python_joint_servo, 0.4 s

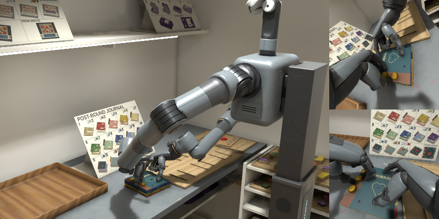R joints 37 12 -88 82 -10 -60 132, 449 181 46, 8 51 -85, 97 -23 -5, 55, tips 19 -2 123, 28 95 125, 6 44 74, -13 41 65. L joints 26 74 -70 88 -45 27 91, 459 263 49, 2 -4 -100, -47 88 -4, 24, tips 16 -26 123, 26 -69 124, 6 -64 124, -13 -41 67. Torso joints 778. Base. Camera -517 1480 806, 55 -79 -27, -82 -58 3
right.servo_j([0.642, 0.201, -1.538, 1.433, -0.172, -1.041, 2.309])
right.gripper.move(0.055)
right.move_thumb(0.019, -0.002, 0.123)
right.move_index(0.028, 0.095, 0.125)
right.move_middle(0.006, 0.044, 0.074)
right.move_ring(-0.013, 0.041, 0.065)
left.servo_j([0.459, 1.288, -1.221, 1.532, -0.782, 0.465, 1.588])
left.gripper.move(0.024)
left.move_thumb(0.016, -0.026, 0.123)
left.move_index(0.026, -0.069, 0.124)
left.move_middle(0.006, -0.064, 0.124)
left.move_ring(-0.013, -0.041, 0.067)
torso.move(0.778)
base.move(0.000, 0.000, 0.000)

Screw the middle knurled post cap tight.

right.servo_j([0.641, 0.189, -1.546, 1.406, -0.176, -1.036, 2.313])
right.gripper.move(0.052)
right.move_thumb(0.016, -0.001, 0.124)
right.move_index(0.027, 0.093, 0.125)
right.move_ring(-0.013, 0.041, 0.066)
left.servo_j([0.719, 1.016, -1.311, 1.071, -0.932, 1.240, 0.943])
left.gripper.move(0.000)
left.move_thumb(0.020, -0.055, 0.114)
left.move_index(0.025, -0.057, 0.121)
left.move_middle(0.006, -0.053, 0.120)
left.move_ring(-0.013, -0.041, 0.064)
base.move(0.000, 0.000, -0.001)
